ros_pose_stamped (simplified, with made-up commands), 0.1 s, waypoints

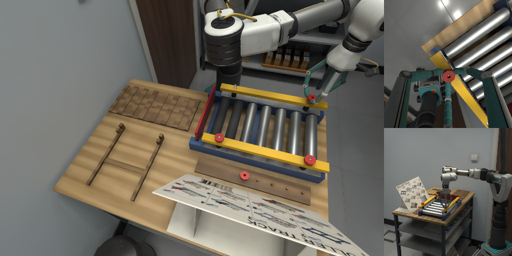R 551 -196 120, -8 -9 -99, -56 -82 12, 25, tips 0 -18 199, 17 10 199, -17 10 199. Base. Camera 669 -819 683, -47 33 -82, 65 75 -7
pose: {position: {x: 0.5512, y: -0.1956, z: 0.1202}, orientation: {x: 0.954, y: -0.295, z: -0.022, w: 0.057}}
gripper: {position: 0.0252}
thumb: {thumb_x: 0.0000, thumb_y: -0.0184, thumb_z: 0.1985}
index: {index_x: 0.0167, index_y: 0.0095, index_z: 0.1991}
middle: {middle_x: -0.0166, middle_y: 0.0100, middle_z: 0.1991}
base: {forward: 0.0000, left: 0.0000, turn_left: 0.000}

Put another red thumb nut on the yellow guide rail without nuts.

pose: {position: {x: 0.5509, y: -0.1954, z: 0.1183}, orientation: {x: 0.954, y: -0.295, z: -0.022, w: 0.056}}
gripper: {position: 0.0106}
thumb: {thumb_x: 0.0000, thumb_y: -0.0063, thumb_z: 0.1951}
index: {index_x: -0.0013, index_y: -0.0003, index_z: 0.1921}
middle: {middle_x: 0.0012, middle_y: 0.0016, middle_z: 0.1930}
base: {forward: 0.0000, left: 0.0003, turn_left: 0.000}
